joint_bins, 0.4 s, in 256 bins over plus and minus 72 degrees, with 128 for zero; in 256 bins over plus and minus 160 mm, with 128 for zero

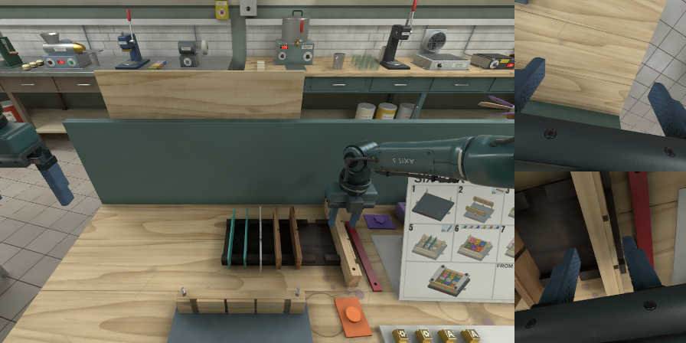R joints 94 26 -125 62 -68 63 30, 577 -227 83, -1 1 -100, 0 -100 -1, 46. L joints 134 68 -124 103 -74 93 -149, 421 371 315, 1 0 -100, 0 100 0, 110. Torso joints 502. Base. Head 0 36. Camera 117 0 586, 81 0 -59, 0 -100 0

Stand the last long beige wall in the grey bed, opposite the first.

125 128 128 129 125 125 130 106 128 128 128 128 128 128 128 255 128 128 128 128 128 128
